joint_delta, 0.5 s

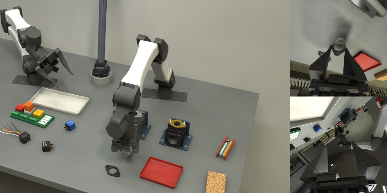R joints 40 -71 164 14 74 20, 196 -107 129, 53 80 -29, -69 60 41, 75. L joints 13 35 77 62 92 19, 452 202 37, 11 1 -99, -11 99 0, 41. Camera 1453 393 1049, -79 -10 -61, -15 99 2

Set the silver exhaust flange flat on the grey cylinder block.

L499439538532505650490
